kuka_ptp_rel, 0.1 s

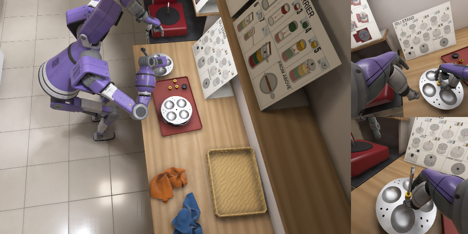R joints 85 38 -53 129 42 -81 77, 488 -15 48, -3 43 -90, 100 5 0, 15, tips 15 26 124, 15 68 125, 7 44 71, -10 40 66. L joints 139 53 -82 130 74 -80 87, 483 93 183, 2 -28 -96, -100 -6 0, 52, tips 15 -2 124, 15 -93 125, 6 -44 74, -10 -40 66. Torso joints 289. Base. Camera 245 -1101 1551, 16 41 -90, 97 -22 7

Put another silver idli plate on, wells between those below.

R: PTP_REL {A1 0.89, A2 1.70, A3 0.69, A4 0.47, A5 2.06, A6 0.36, A7 -0.30}
R: GRIP(25.9)
R: SET_thumb({thumb_x 0.2, thumb_y -5.4, thumb_z -0.3})
R: SET_index({index_x 0.2, index_y 5.3, index_z -0.3})
R: SET_middle({middle_x -1.0, middle_y -0.1, middle_z 1.7})
L: PTP_REL {A1 0.02, A2 -0.13, A3 0.01, A4 -0.06, A5 -0.01, A6 -0.04, A7 0.06}
L: GRIP(51.8)
